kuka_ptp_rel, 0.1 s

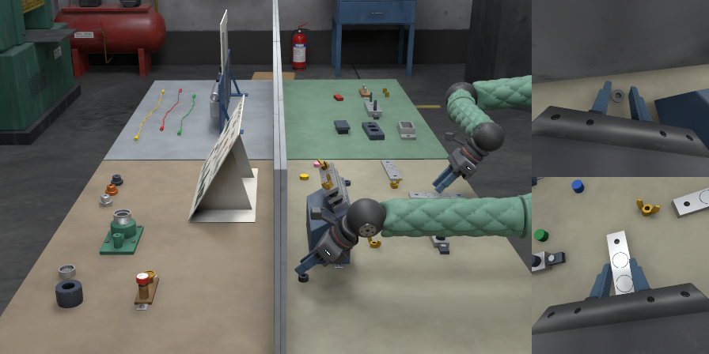R joints 78 23 -87 116 -142 93 88, 732 83 919, 64 2 -76, 3 -100 1, 32. L joints 78 43 -72 42 -86 48 -26, 1133 602 921, 67 -20 -72, -28 -96 0, 32. Torso joints 622. Camera 1111 2035 1730, 7 -92 -38, -100 -7 -1

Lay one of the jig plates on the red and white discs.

R: PTP_REL {A1 -0.16, A2 0.08, A3 0.21, A4 -0.10, A5 0.25, A6 -0.27, A7 0.01}
R: GRIP(54.7)
